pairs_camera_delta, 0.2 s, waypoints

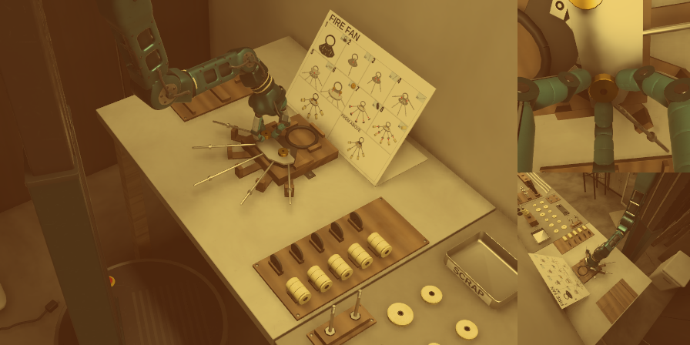R 20 -107 1869, -3 70 71, -100 -7 3, 26, tips 0 -22 152, 18 11 151, -19 11 151. Base. Camera 1324, 1 -70 -71

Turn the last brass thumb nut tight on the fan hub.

position x=+0 y=+0 z=+0 rotation rx=+1.3 ry=-15.1 rz=-17.1 grip=+1 thumb thumb_x=+0 thumb_y=-1 thumb_z=+0 index index_x=+1 index_y=+1 index_z=+0 middle middle_x=+0 middle_y=+0 middle_z=+0 | base forward=+0 left=+0 turn_left=+0.0
